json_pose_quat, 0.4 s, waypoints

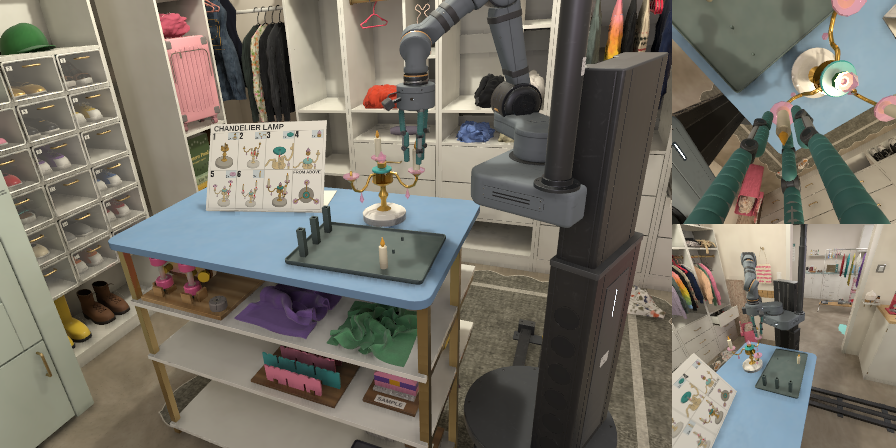R 357 126 200, 2 2 -100, 87 49 2, 33. Base. Camera -483 1107 599, 71 -57 -41, -65 -75 -9
{"arm": {"position": [0.357, 0.126, 0.200], "rotation": [0.003, 0.507, 0.862, 0.010], "gripper": 0.033}, "base": [0.000, 0.000, 0.000]}

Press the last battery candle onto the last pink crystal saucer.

{"arm": {"position": [0.357, 0.125, 0.217]}}
